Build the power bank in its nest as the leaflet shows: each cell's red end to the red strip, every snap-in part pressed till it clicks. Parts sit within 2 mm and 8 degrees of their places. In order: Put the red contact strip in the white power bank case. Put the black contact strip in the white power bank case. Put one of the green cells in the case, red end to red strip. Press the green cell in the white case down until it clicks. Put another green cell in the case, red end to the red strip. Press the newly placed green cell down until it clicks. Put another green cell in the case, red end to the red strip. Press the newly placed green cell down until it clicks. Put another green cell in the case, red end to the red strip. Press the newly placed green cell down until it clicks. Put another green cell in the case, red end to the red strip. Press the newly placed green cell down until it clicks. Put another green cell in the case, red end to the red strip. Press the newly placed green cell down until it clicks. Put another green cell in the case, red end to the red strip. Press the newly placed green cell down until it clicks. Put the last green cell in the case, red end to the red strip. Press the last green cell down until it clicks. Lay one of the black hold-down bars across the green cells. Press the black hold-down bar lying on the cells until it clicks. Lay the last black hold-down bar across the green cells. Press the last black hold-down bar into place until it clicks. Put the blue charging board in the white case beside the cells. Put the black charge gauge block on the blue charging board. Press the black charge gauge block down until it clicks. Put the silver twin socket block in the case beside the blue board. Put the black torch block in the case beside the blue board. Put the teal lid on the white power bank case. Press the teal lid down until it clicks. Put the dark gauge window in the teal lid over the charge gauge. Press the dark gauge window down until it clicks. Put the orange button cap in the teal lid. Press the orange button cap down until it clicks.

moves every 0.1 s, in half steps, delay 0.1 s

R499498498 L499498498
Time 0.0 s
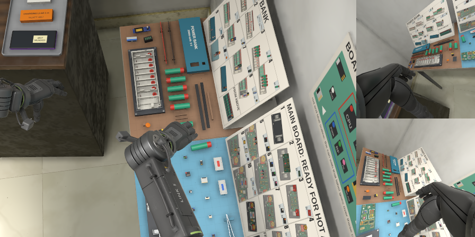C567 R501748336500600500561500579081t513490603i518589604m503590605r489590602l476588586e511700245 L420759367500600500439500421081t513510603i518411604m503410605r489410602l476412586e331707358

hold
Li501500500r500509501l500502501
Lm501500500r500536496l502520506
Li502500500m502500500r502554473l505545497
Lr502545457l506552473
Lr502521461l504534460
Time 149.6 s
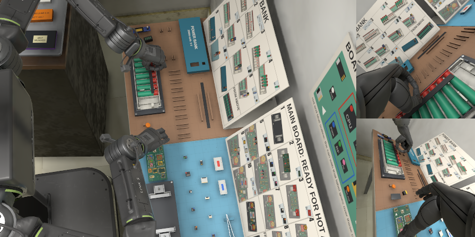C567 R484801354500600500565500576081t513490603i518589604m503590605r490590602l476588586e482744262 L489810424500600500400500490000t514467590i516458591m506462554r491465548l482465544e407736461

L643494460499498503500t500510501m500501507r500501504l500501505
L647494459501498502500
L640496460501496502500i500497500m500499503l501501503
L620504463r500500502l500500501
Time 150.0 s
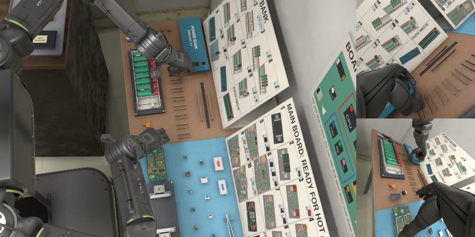C567 R484801354500600500565500576081t513490603i518589604m503590605r490590602l476588586e482744262 L511809418497600500401497489010t514476591i514445592m506464561r492466553l482467549e428734454

R496498497 L593512471l500500501e587508436
L558526481r500500502e556516455
L529534491e535518470
L511528495r500500501
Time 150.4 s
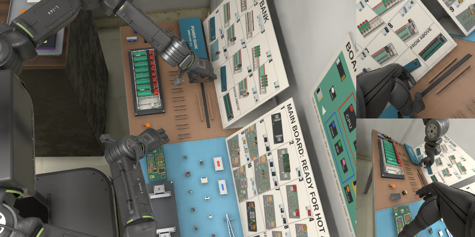C567 R484801354500600500565500576081t513490603i518589604m503590605r490590602l476588586e482744262 L526812413496600500401496488011t514477591i515444592m506463562r492466555l482467550e442735444

L502516499
hold
hold
hold
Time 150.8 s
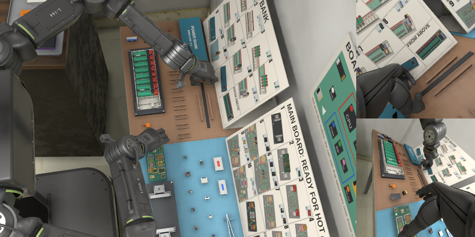C567 R484801354500600500565500576081t513490603i518589604m503590605r490590602l476588586e482744262 L527815413497600500401497488011t514477591i515444592m506463562r492466555l482467550e444737442

hold
L500498491
L501498484498500501500
L503502483
L501506488
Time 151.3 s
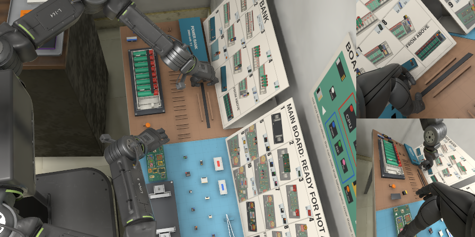C567 R484801354500600500565500576081t513490603i518589604m503590605r490590602l476588586e482744262 L527815412497600499401497488011t514477591i515444592m506463562r492466555l482467550e445737442

L499520494
L498532496
L497538499
L497536499
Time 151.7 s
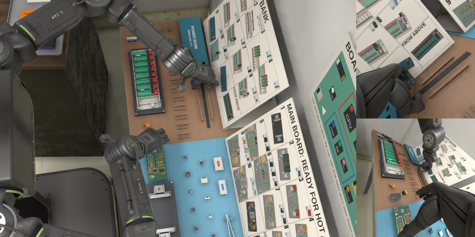C567 R484801354500600500565500576081t513490603i518589604m503590605r490590602l476588586e482744262 L527818411497600499401496488011t514477591i515444592m506463562r492466555l482467550e446739441

L497528499
L497518499
hold
hold
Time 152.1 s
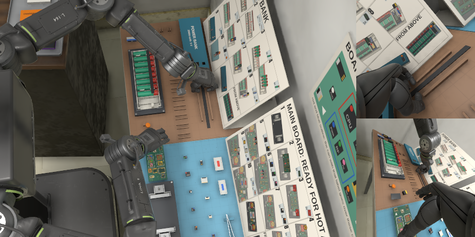C567 R484801354500600500565500576081t513490603i518589604m503590605r490590602l476588586e482744262 L527823411497600499401497488011t514477591i515444591m506463562r492466555l482467550e446742440

hold
hold
Lt500495500i500505501
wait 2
L496504497i501505500
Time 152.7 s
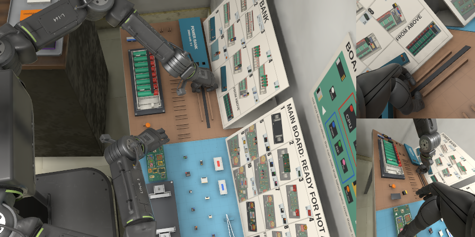C567 R484801354500600500565500576081t513490603i518589604m503590605r490590602l476588586e482744262 L527823411497600499401497488007t514474591i515447592m506463562r492466555l482467550e446742440

Li501505500
Lt500499500
Lt500498500i500504501
Lt500497500i500504501
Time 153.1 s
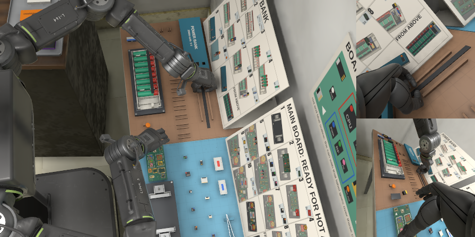C567 R484801354500600500565500576081t513490603i518589604m503590605r490590602l476588586e482744262 L527823411497600499401497488002t514472591i516451591m506463562r492466555l482467550e446742439

Lt500496499i500505500
Lt500499499i500501499
L496504500t501497497i501503497m500500499r500500499l501500499
Lt501496497i501504497m500500497r500500497l501500498
hold
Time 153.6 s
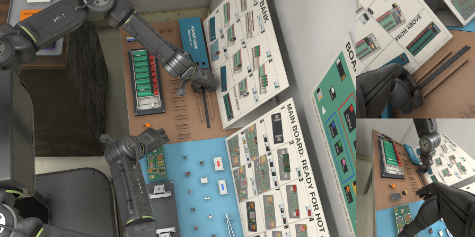C567 R484801354500600500565500576081t513490603i518589604m503590605r490590602l476588586e482744262 L527823411497600499401497488001t514471590i516452591m506463562r492466555l482467550e446742439

Lm500500497l501500498
Lm500500497r500500498l500500498
Lr500500498
Lm500500497r500500498l500500498
hold
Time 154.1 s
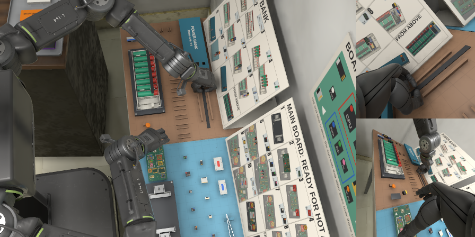C567 R484801354500600500565500576081t513490603i518589604m503590605r490590602l476588586e482744262 L527823411497600499401497488001t514471590i516452591m506463557r492466551l482467547e446742439

Lm500500498r500499498l500499498
L496498500
L496492500
L497486499
L497478499
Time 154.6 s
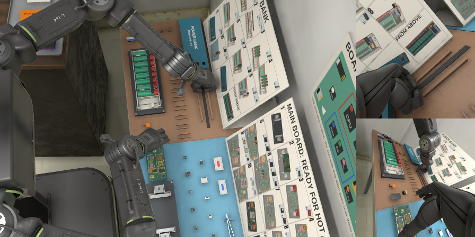C567 R484801354500600500565500576081t513490603i518589604m503590605r490590602l476588586e482744262 L527823411497600499401497488001t514471590i516452591m506463555r492466549l482466544e446742440

L497474499m500500499r500499499l500499499
L497472499
L499468498
L498468496
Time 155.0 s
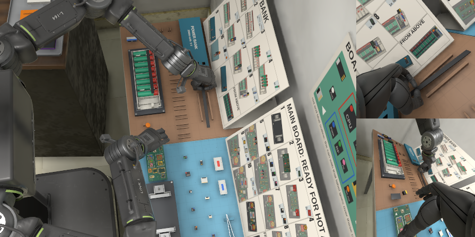C567 R484801354500600500565500576081t513490603i518589604m503590605r490590602l476588586e482744262 L527818411497600499401497488001t514471590i516452591m506463554r492465548l482465544e445740441

L498472496
hold
hold
hold
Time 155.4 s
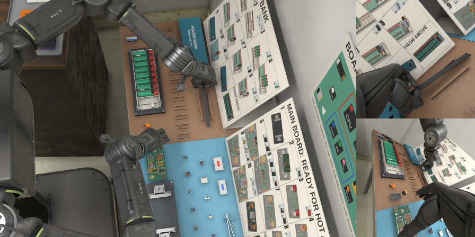C567 R484801354500600500565500576081t513490603i518589604m503590605r490590602l476588586e482744262 L527815411497600499401497488001t514471590i516452591m506463554r492465548l482465544e445738441

hold
hold
L497486499e502490499
L497472499e504478498
L497462499e499478503
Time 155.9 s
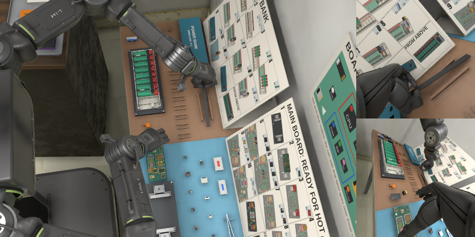C567 R484801354500600500565500576081t513490603i518589604m503590605r490590602l476588586e482744262 L527815411497600499401497488001t514471590i516452591m506463554r492465548l482465544e445738441

L496456500e498474505
L488456503e488478512
L477454509
L454454520496500502500
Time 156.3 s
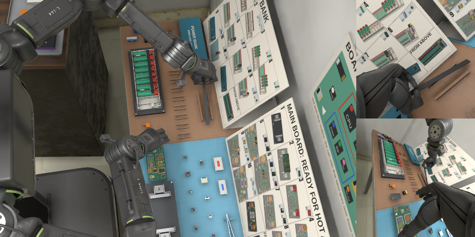C567 R484801354500600500565500576081t513490603i518589604m503590605r490590602l476588586e482744262 L527809411497600499401497488001t514471590i516452591m506463554r492465548l482465544e444734443

L431456531494500501500
L414468539492500502500
L407480542492500502500
L407492542490500503500
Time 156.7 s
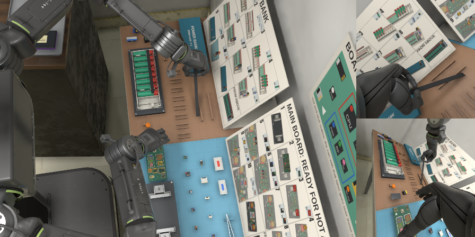C567 R484801354500600501565500576081t513490603i518589604m503590605r490590602l476588586e482744262 L518802416497600497401496488001t514471590i516452591m506463554r492465548l482465544e435731450

L406496540490500503500
L406498540489498501500
L404498541491498500500
L405498543492498502500
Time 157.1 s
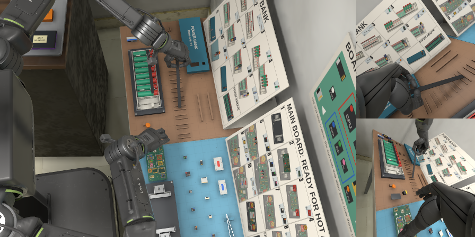C567 R484801354500600500565500576081t513490603i518589604m503590605r490590602l476588586e482744262 L502801423497600491401495488001t514471590i516452591m506463554r492465548l482465544e415732459

L405500543492500502500
L405502543492500502500
L405508543492500502500
L407524542492500502500
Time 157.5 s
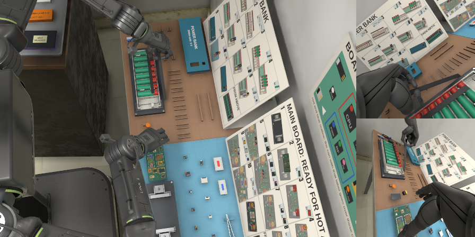C567 R484801354500600500565500576081t513490603i518589604m503590605r490590602l476588586e482744262 L489801430497599487401495487001t515471590i516452591m506463554r492465548l482465544e402733462

L412542538492500502500
L430552529492500502500
L451552519
L474536510
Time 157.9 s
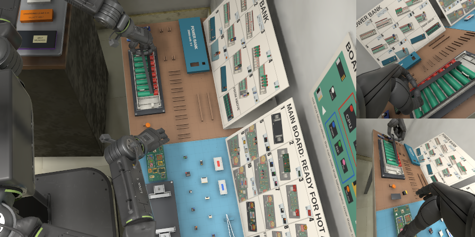C567 R484801354500600500565500576081t513490603i518589604m503590605r490590602l476588586e482744262 L476806436496598483401494488001t515471591i516453591m506463554r492465548l482465544e387736462

hold
hold
hold
hold
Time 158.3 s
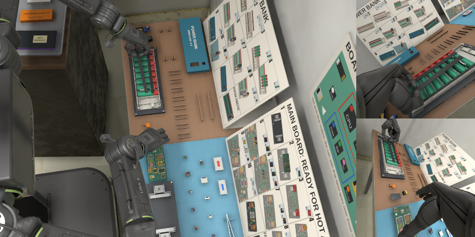C567 R484801354500600500565500576081t513490603i518589604m503590605r490590602l476588586e482744262 L473811438496598481401493488001t515471591i516453591m506463554r492465548l482465544e385736462

hold
L498496496
L498494496499500498500
L498492496
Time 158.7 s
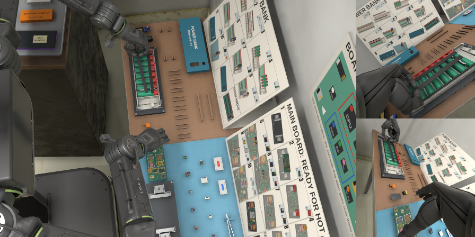C567 R484801354500600500565500576081t513490603i518589604m503590605r490590602l476588586e482744262 L472811438495598481401493488001t515471590i516453591m506463554r492465548l482465544e385736462

L499490498497500499500
L499490498
L501492497
hold
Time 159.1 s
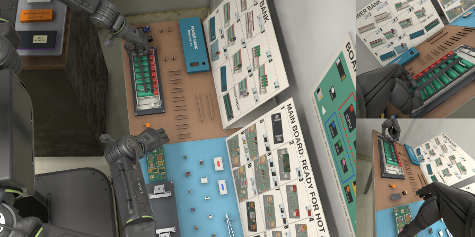C567 R484801354500600500565500576081t513490603i518589604m503590605r490590602l476588586e482744262 L472810438496598480401493488001t515471590i516453591m506463554r492465548l482465544e384736462

hold
L498496496
hold
hold
hold
